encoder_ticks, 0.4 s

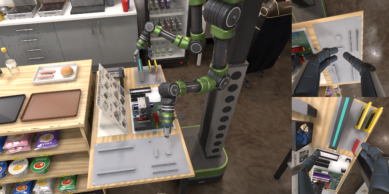R joints 27 -15 125 30 -83 132, 391 -309 195, 0 -1 -100, -91 -40 0, 102, tips 0 -60 145, 12 59 146, -12 59 146. L joints 27 -15 125 -30 -83 -134, 343 421 190, 0 -1 -100, 24 97 -1, 12, tips 0 15 146, 12 -14 146, -12 -14 146. Torso joints 767. Base. Camera 496 1138 1068, -6 -75 -65, -99 11 -4
2359,1875,3474,2394,1102,3555,102,0,-60,145,12,59,146,-12,59,146,2352,1877,3474,1710,1107,521,12,0,15,146,12,-14,146,-12,-14,146,767,0,0,2048

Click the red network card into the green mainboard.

2351,1874,3476,2389,1105,3562,103,0,-61,145,12,59,146,-12,59,146,2358,1880,3469,1714,1110,517,13,0,15,145,12,-14,146,-12,-15,146,767,-18,-91,2049
